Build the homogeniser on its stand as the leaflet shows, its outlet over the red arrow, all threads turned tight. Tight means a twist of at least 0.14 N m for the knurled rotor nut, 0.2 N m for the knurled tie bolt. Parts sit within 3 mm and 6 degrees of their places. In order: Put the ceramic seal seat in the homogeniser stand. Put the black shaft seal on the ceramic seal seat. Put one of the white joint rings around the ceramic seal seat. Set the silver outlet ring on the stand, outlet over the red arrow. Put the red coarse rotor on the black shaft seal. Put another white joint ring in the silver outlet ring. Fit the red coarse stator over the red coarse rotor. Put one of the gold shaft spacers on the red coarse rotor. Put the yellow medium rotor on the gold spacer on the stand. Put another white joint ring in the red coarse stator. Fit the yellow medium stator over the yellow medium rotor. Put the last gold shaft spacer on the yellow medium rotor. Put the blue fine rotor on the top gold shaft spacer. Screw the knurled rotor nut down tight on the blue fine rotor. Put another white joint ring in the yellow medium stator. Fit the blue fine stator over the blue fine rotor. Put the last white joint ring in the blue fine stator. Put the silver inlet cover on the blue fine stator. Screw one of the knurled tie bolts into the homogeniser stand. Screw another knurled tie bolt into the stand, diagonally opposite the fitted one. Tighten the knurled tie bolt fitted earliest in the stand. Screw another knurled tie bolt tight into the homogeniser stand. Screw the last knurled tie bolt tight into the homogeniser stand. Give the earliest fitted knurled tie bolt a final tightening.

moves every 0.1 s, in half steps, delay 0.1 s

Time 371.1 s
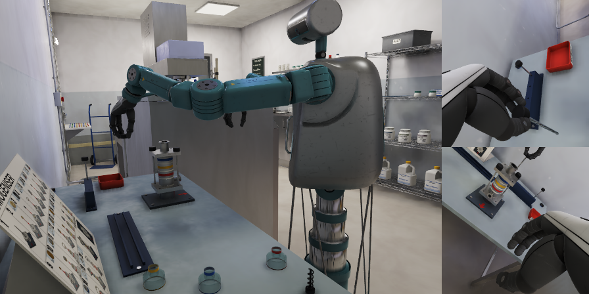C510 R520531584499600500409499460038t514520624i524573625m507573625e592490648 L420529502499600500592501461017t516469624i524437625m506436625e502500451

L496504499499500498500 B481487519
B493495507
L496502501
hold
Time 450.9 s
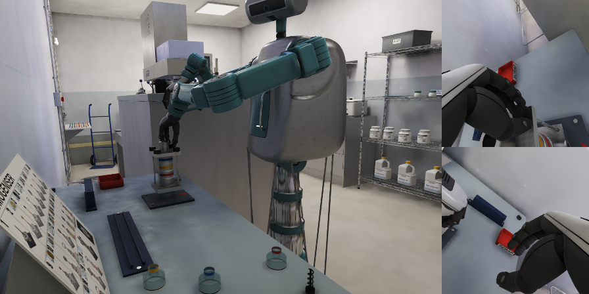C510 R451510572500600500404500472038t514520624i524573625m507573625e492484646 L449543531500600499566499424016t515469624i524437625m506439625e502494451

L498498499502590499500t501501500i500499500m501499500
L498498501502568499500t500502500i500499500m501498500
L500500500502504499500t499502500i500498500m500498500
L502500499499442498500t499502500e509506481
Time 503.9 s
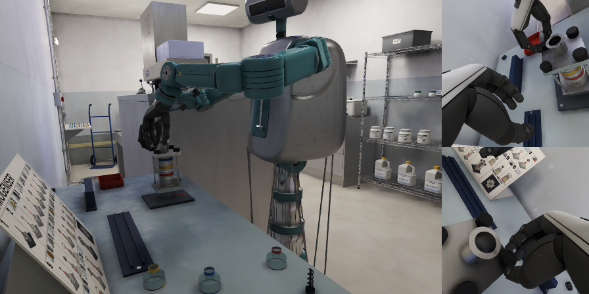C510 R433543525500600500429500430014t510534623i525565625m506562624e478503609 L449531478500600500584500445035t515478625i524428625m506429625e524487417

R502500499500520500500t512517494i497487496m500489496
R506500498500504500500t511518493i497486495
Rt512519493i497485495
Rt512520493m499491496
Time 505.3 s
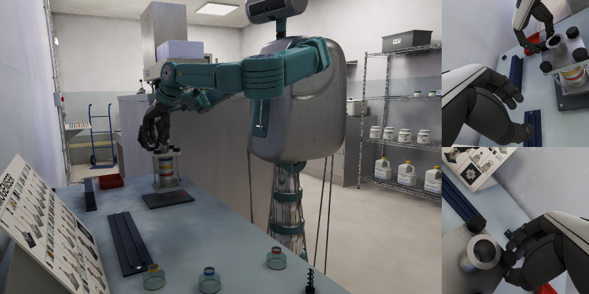C510 R434543525500600500419500442021t510531623i525569626m506565625e478505608 L449531478500600500584500445035t515478625i524428625m506429625e524487417

R499500498500478500500t500499500m501501500
R499500496502438499500m501501499
R497500497502410499500t505500501i499495499m500501500e485460515
R497500497500402500500t505501502i499493500
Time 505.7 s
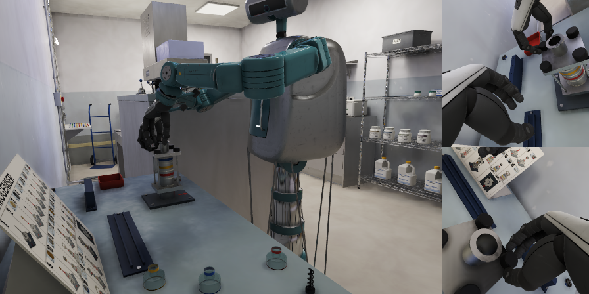C510 R434544524500600501439501421022t510530623i525568626m507566624e478503609 L449531478500600500584500445035t515478625i524428625m506429625e524487417

R496500499498404499500t504497501m499502501
R498498501498428499500t502503499i499498499m500499500
R499498502t501516495i499494497m500493498
R502500506500510500500t502528490i498489495m500488495
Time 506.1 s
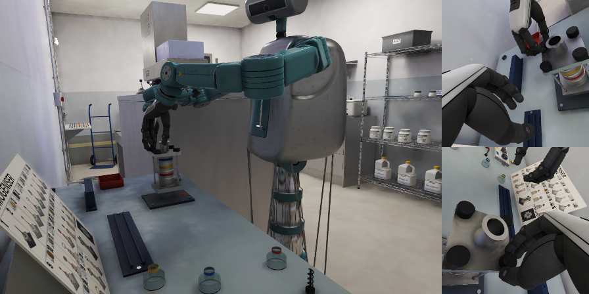C510 R433543524500600500491500400021t515529624i524564626m506567625e475498606 L449531478500600500584500445035t515478625i524428625m506429625e524487417

R502500506500546500500t502529489i498486495m499488495
R501500504500568500500t502524491e505498534
R501498502501578502500t504524490i497485495m499488495
R501498502501582502500t506525490i497484495m500487495
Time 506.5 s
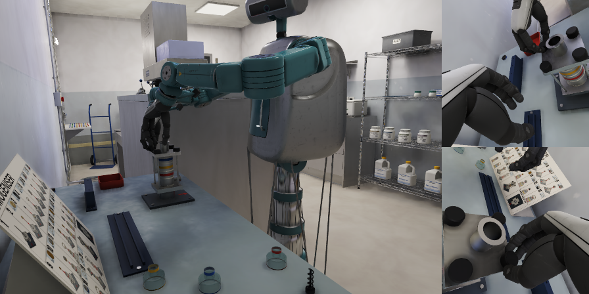C510 R434544524500600500452500412015t509534623i525563625m506565624e476498611 L450531478500600500584500445035t515478625i524428625m506429625e524487417

R499498502500584500500t509525490
R497498503500566500500t512524490i497487495m499486494
R497498505501536502500
Rt517524490i496490496m499485493
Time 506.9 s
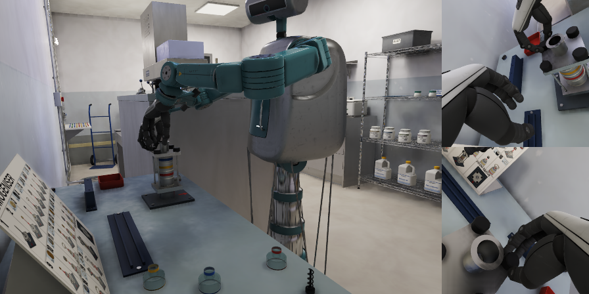C510 R434544524500600499420500440012t504536622i526560624m506565624e476501609 L449531478500600500584500445035t515478625i524428625m506429625e524487417

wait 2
Rt514518494i497491497m499488495
Rt505506499i499497499m499496499
Rt500499500i500501500m500501500
Rt500499500m500501500
Rt500498500i499501500m500502500
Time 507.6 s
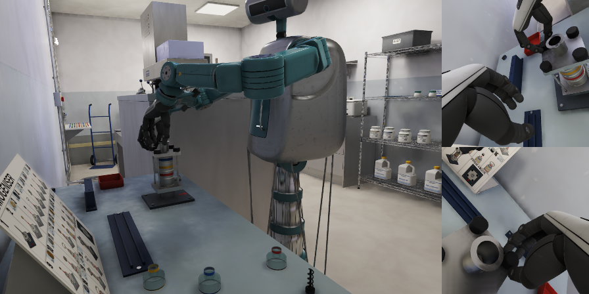C510 R434544524500600499419499441014t504535622i527562625m506566625e477501609 L449531478500600500584500445035t515478625i524428625m506429625e524487417

Rt500498500i499501500m500502500
Rt500497500i499501499m500502500
Rt500498500m500500499
R498500501500494500500t500498500i500500499m500499500
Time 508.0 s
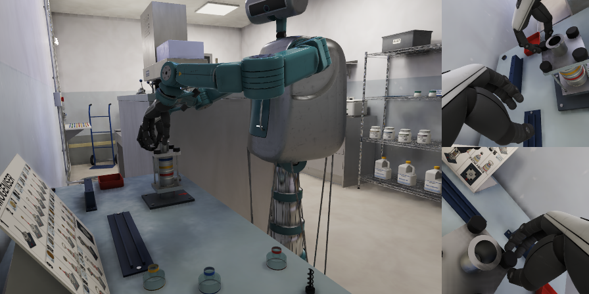C510 R434543525500600500419500442020t504532622i526566625m506568625e476501609 L449531478500600500584500445035t515478625i524428625m506429625e524487417

R499500498499460498500m500498500
R497500497501424498500e492470515
R497500497500406500500t511501503i497503501m500497501e486460508
R497498497498406501500m500497501
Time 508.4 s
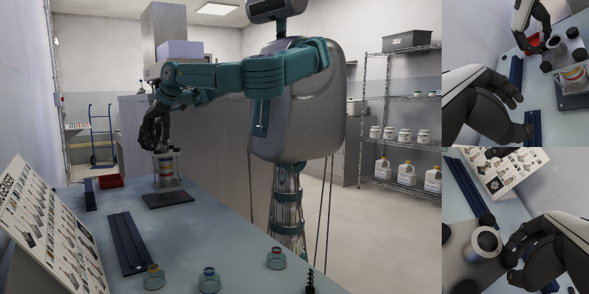C510 R434544524500600501452501412020t506531623i526566624m506566625e475496610 L449531478500600500584500445035t515478625i524428625m506429625e524487417

R498498499498410501500t509502502i498502501m500495501
R499498498498440501500t504498500i500501500m500495500
R501500502498480501500t501501499m500499499
R503500503500524500500t501513496i499496499m500496497
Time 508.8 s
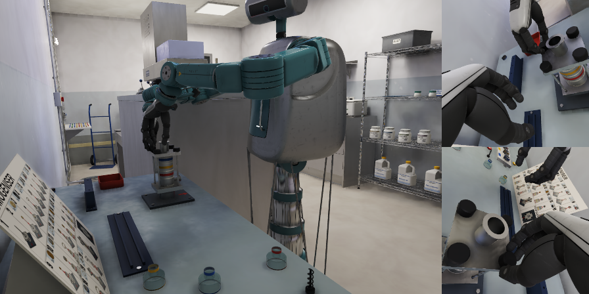C510 R433543524500600500492500400022t515529625i524568625m506562626e473495607 L449531478500600500584500445035t515478625i524428625m506429625e524487417

R504500505502554499500t502525492i499490498m500492496
R503500503500572500500t503529489i498487497m500486494
R502500501500580500500t505529488i498487496m499483493
R502500499500584500500
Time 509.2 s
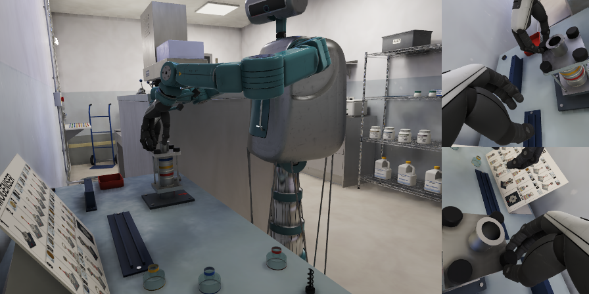C510 R434544525500600500448500414015t510535623i524565625m507565626e475495612 L449531478500600500584500445035t515478625i524428625m506429625e524487417

R500500500500582500500t509527489m499482492
R500498500498558501500t512527489
hold
Rt512526489i498487496m499488494
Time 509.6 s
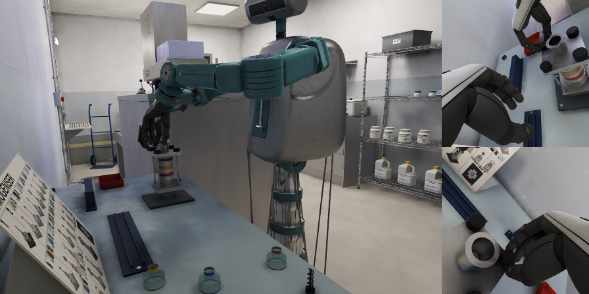C510 R433544525500600500419500442011t509537623i524566625m507560624e475498610 L449531478500600500584500445035t515478625i524428625m506429625e524487417

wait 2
Rt507515495i498491498m499493497
Rt501503500i499498500m500499500
R505498495t500499500i500501500m500501500
Rt500499500i500501500m501502500
Rt501498500i500502500m501503500
Rt501498500i500502500m501503500
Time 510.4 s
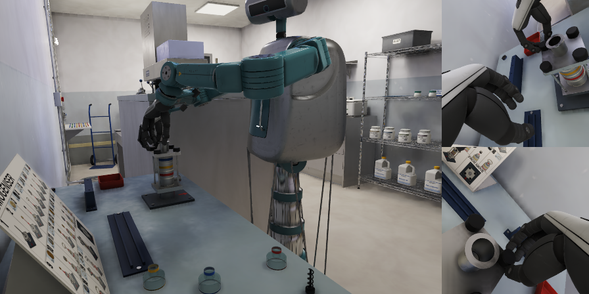C510 R433543525500600500419500442016t509534623i525568625m507562624e475498610 L449531478500600500584500445035t515478625i524428625m506429625e524487417

Rt501497500i500503500m500504500
Ri500501500
R501500498500500500500t501498499i500499499
Ri500497500
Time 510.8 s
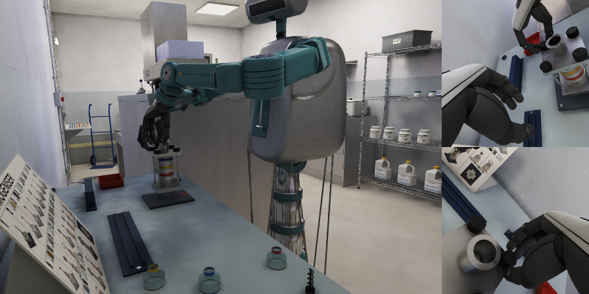C510 R434543525500600500419500442021t509531623i525570625m507566625e475498609 L449531478500600500584500445035t515478625i524428625m506429625e524487417

R500500500500486500500t502496500m500502500
R499500498502452499500t503495501e494472514
R497500497502424499500t505496502i499500500m500501501
R495498497500412500500t504502501i499495500m500496501e490466503
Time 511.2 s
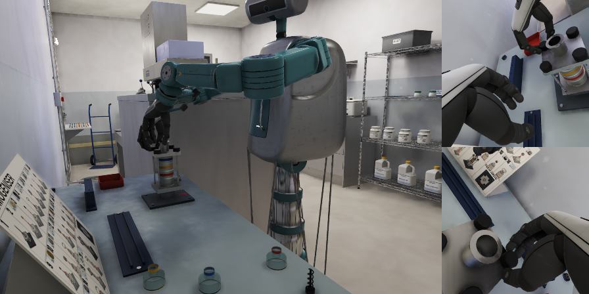C510 R434543524500600501433501425025t512528623i525568625m507568625e475496611 L449531478500600500584500445035t515478625i524428625m506429625e524487417

R496500499498410499500
R498498499498414499500t501505500i500494500m500495500
R500498500498442501500t500499500i500501500m500494500
R501500502498482501500t500500499i500499500m500499500
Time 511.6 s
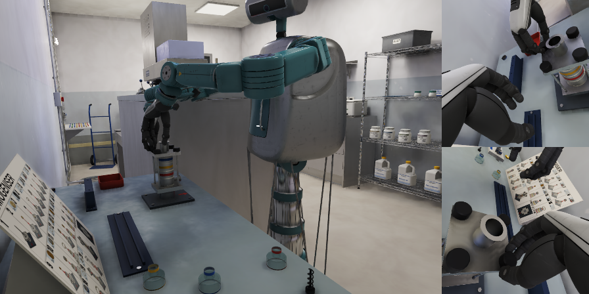C510 R433543524500600500491500400020t515529625i524564626m507563626e473492607 L449531478500600500584500445035t515478625i524428625m506429625e524487417

R502500506500524500500t501510497i499494498m499496497
R502500506502554499500t502521494i498489497m499492496
R502500506502572499500t503525492i498487496m499487494
R501500504500580500500t504525491i498485495m499485494
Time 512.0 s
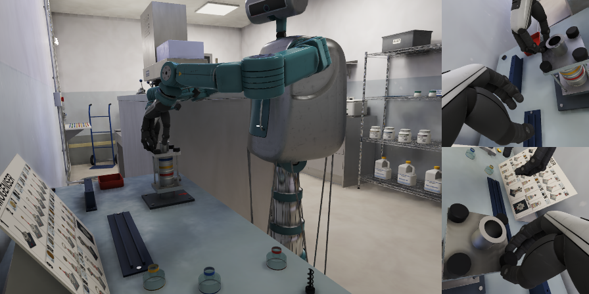C510 R434543524501600501461501408016t513533623i524564625m506564626e473491611 L449531478500600500584500445035t515478625i524428625m506429625e524487417

R501500502501584502500t506526489i497484494m499483492
R501500502501582502500t509525489
R499498504499558502500t512525490e499506488
R497498505499528502500t515525490m500482491
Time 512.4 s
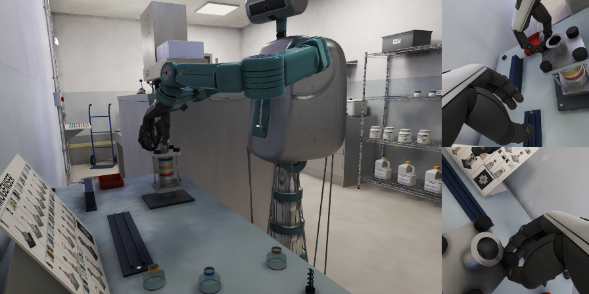C510 R434544524500600500423500436013t506534622i525561625m506565626e474492610 L449531478500600500584500445035t515478625i524428625m506429625e524487417

R496498507500510500500
Rt517525490
hold
R497498505t512516495i498492497m498488495
R497498503t502503500i500499500m499498500
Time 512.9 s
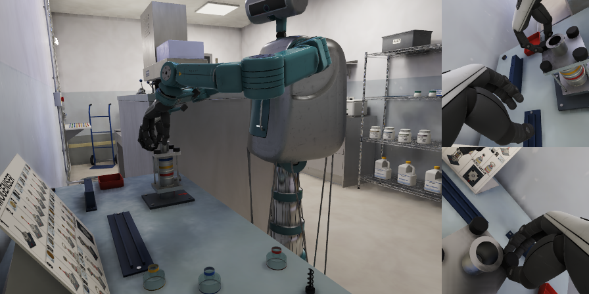C510 R434544524500600499420500440014t506534622i525561625m508565625e473492610 L449531478500600500584500445035t515478625i524428625m506429625e524487417

R496498501t500499500i500501500m500501500
R498498499t499499500m501503501 L500500500
R497488497t499499499i499501499m501503500
R497464497t500498500i499501500m500503500
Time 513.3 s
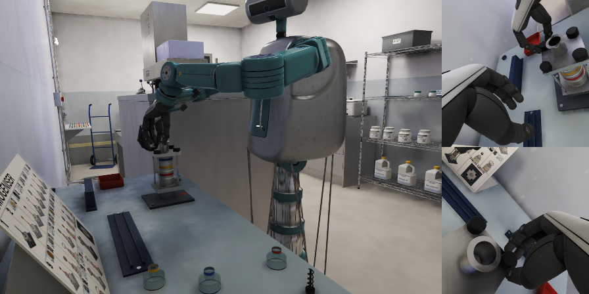C510 R434543524500600500419500442017t506532623i526564625m507565626e473492609 L449531478500600500584500445035t515478625i524428625m506429625e524487417

R501440498t500497500i500503500m500504500
R508432500t504489501i500509501m500509500
R526436497t506484501i500515500m500513499
R558448492t507482501i499517500m499515499
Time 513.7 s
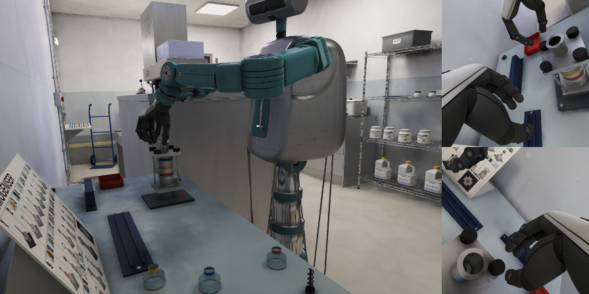C510 R434533524500600500419500442026t507528623i525567625m507571626e472488609 L449531478500600500584500445035t515478625i524428625m506429625e524487417

R590462489502500499500t505487501m499509500e496482501
R613476487e496488493
R623488486t502497500e496500480
R627498485e496508470
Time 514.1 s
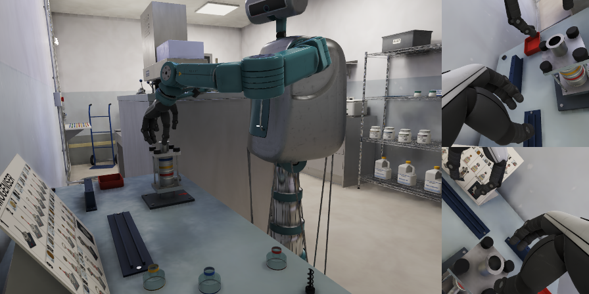C510 R454524521499600500419500442059t514510624i524584625m506584625e471485608 L449531478500600500584500445035t515478625i524428625m506429625e524487417

R626504483e496512455
R622508484e496514443
R608508486
R580508490
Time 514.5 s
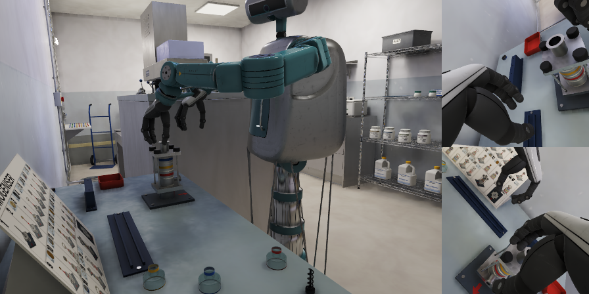C510 R476525518500600500419500442060t515509624i524584625m506584625e470487601 L449531478500600500584500445035t515478625i524428625m506429625e524487417

R552506493
R524504497
hold
R500500500
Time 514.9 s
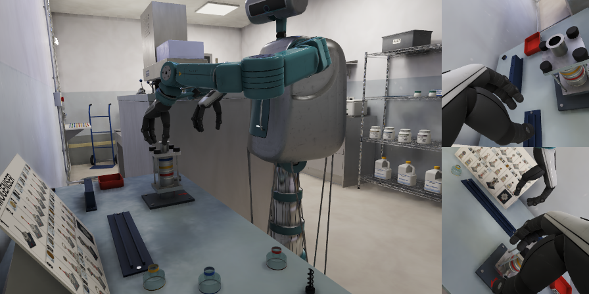C510 R489526517500600500419500442060t515509624i524584625m506584625e471489593 L449531478500600500584500445035t515478625i524428625m506429625e524487417

hold
hold
hold
hold
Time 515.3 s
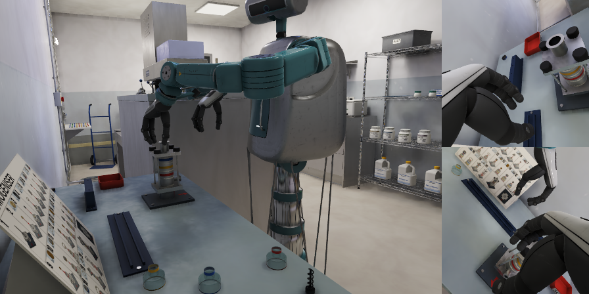C510 R489526517500600500419500442060t515509624i524584625m506584625e471489593 L449531478500600500584500445035t515478625i524428625m506429625e524487417

hold
hold
hold
hold
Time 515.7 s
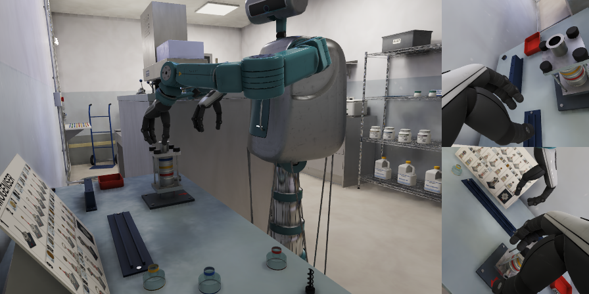C510 R489526517500600500419500442060t515509624i524584625m506584625e471489593 L449531478500600500584500445035t515478625i524428625m506429625e524487417

done
